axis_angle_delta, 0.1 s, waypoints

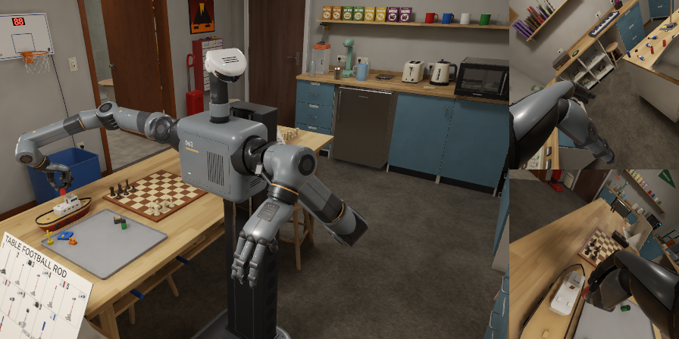R 298 -701 171, -1 1 -100, -100 -3 1, 13, tips 17 31 123, 25 60 125, 6 60 124, -14 43 56. L 418 439 405, 0 0 -100, -100 0 0, 96, tips 17 13 122, 29 -106 123, 6 -107 125, -18 -107 121. Base. Camera 938 838 914, -72 -56 -42, -62 79 0

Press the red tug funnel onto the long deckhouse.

right position: 1.6 -2.6 -2.2; rotation: -0.77 -0.16 0.62 1.1; gripper: 0.0; thumb: 0.4 2.5 -0.9; index: -0.1 -1.3 -0.5; middle: 0.0 -1.1 -0.5; ring: 0.0 0.0 0.0
left position: 0.0 0.1 -0.1; rotation: 0.37 0.75 0.55 0.1
base: 0.0 0.0 0.0
